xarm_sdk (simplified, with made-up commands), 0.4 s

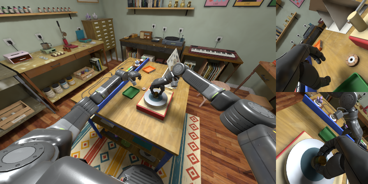R 540 70 134, 0 0 -100, 4 100 0, 21, tips 16 30 124, 23 64 125, 6 67 125, -10 41 63, -22 39 57. L 695 275 86, 41 3 -91, -84 41 -36, 43, tips 15 -18 124, 24 -76 126, 6 -76 125, -10 -40 66, -21 -40 59. Base. Camera 59 31 579, 69 25 -68, 34 -94 0
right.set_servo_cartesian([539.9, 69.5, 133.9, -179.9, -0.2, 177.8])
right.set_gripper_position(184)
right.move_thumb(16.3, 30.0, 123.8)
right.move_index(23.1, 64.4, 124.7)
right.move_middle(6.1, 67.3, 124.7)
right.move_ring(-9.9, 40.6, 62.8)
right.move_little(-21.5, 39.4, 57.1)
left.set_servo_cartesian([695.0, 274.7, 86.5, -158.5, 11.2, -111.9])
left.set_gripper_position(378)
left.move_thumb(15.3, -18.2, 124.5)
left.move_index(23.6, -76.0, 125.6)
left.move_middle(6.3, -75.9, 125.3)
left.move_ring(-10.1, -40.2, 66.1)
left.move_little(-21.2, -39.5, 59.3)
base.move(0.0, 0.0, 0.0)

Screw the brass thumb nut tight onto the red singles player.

right.set_servo_cartesian([538.6, 70.1, 133.2, -179.8, 0.1, 139.2])
right.set_gripper_position(46)
right.move_thumb(16.3, 41.1, 121.4)
right.move_index(23.1, 59.4, 123.7)
right.move_middle(6.2, 60.6, 122.8)
right.move_ring(-9.9, 40.4, 58.5)
right.move_little(-20.5, 40.4, 54.0)
left.set_servo_cartesian([695.0, 274.5, 86.6, -158.5, 11.2, -111.9])
left.set_gripper_position(377)
left.move_thumb(15.2, -18.4, 124.5)
left.move_middle(6.4, -75.8, 125.3)
left.move_ring(-10.1, -40.2, 66.2)
left.move_little(-21.6, -39.5, 58.6)
base.move(-0.1, -0.1, 0.0)
